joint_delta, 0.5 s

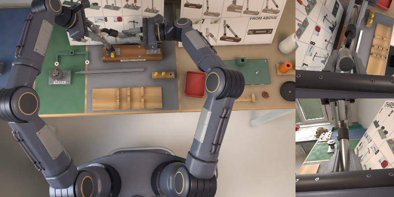R joints 5 59 10 66 57 68 63, 612 20 1006, 1 98 -17, 100 -2 -1, 21. L joints 2 44 12 55 2 78 107, 613 126 1045, 4 -51 -86, -98 -18 6, 31. Torso joints 491. Base. Camera 124 -56 1989, 24 0 -97, -4 -100 -1

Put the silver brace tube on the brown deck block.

R510519516502519500476479 L500500500500500500500469 B500500500
